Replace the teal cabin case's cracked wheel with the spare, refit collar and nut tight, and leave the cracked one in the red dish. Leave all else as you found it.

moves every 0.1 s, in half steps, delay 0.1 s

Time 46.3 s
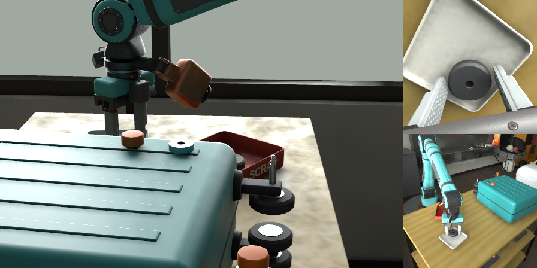C521 R465612540500600500560500580060

R502498499
R502498499500500500460
R502498499500500500460
R502496499500500500460
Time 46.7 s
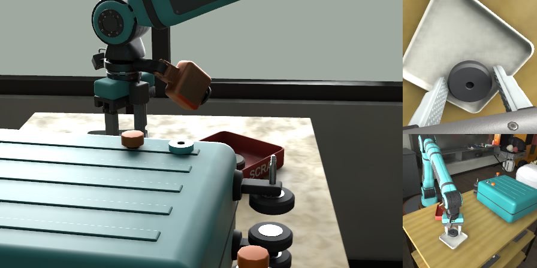C521 R465612540500600500560500580052

R502496499500500500490
R502496499500500500490
R502498499500500500490
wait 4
R502484499
R503466497
R505432491
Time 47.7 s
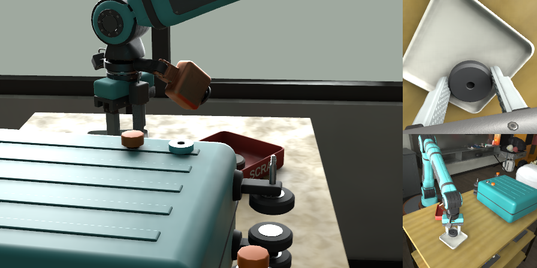C521 R465611540500600500560500580052

R510406481500498500500
R520390462500496500500
R529388444
R539396425501496502500
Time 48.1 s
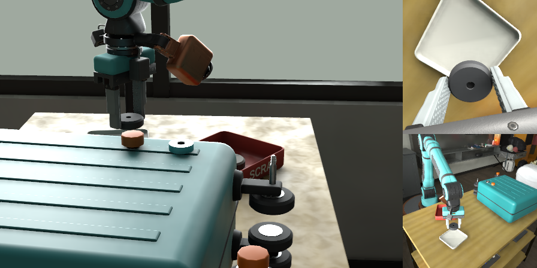C521 R468593535500600500559500581052

R545406413500496500500
R550418404500496500500
R550428398500496500500
R553436395
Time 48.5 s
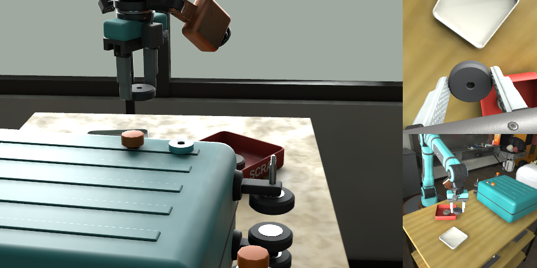C521 R476578519500600500557500582052

R555442391500496500500
R557450387
R558456386499496498500
R560464385
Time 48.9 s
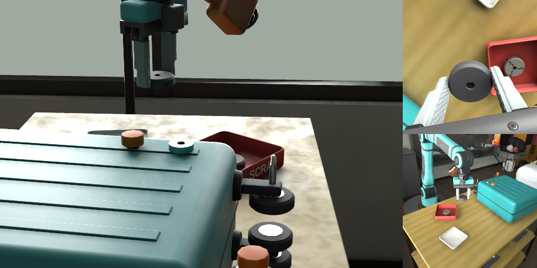C521 R485570502500600501556499583052

R560468385497496500500
R560474382498496501500
R560480382498496501500
R562486381500496500500
